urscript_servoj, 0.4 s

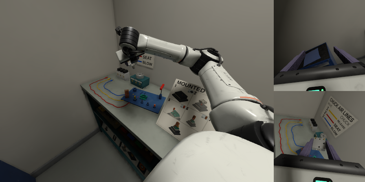R joints 107 58 -87 106 -134 98 55, 590 -422 1206, 64 -54 -54, -44 -84 33, 54. L joints 8 74 60 129 -110 94 7, 399 492 1342, 94 21 -27, 11 -93 -34, 128. Torso joints 387. Base. Head -42 34. Camera 137 -59 1375, 62 -55 -56, -67 -74 0
servoj([1.8699, 1.0067, -1.5121, 1.8536, -2.3453, 1.7154, 0.9668]) # right
rq_move(148) # right
servoj([0.1453, 1.2858, 1.0471, 2.2477, -1.9254, 1.6364, 0.1166]) # left
rq_move(0) # left
set_torso([0.387])
set_base([0.000, 0.000, 0.0000])
set_head([-0.7315, 0.5924])

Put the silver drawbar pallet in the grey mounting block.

servoj([1.8723, 1.0106, -1.5098, 1.8597, -2.3461, 1.7185, 0.9650]) # right
rq_move(168) # right
servoj([0.1446, 1.2853, 1.0459, 2.2492, -1.9270, 1.6349, 0.1183]) # left
set_base([0.000, 0.000, -0.1788])
set_head([-0.7299, 0.5928])
